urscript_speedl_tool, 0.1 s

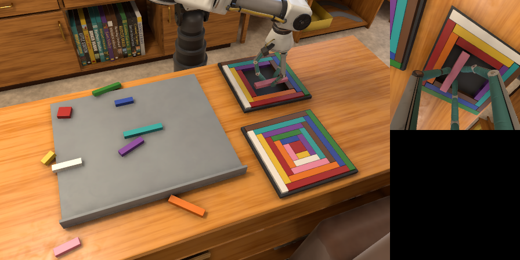R 287 730 817, 6 100 2, -31 0 95, 28, tips 0 -17 201, 19 11 199, -20 11 199. Base. Camera 776, 3 78 63, 100 -4 0

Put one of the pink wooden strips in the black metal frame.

speedl(in_tool([0.011, -0.002, 0.029, 0.00, 0.00, 0.00]), a=5)
rq_move(235)
set_thumb([0.000, 0.000, 0.000])
set_index([0.000, 0.000, 0.000])
set_middle([0.000, 0.000, 0.000])
set_base([0.000, 0.000, 0.00])
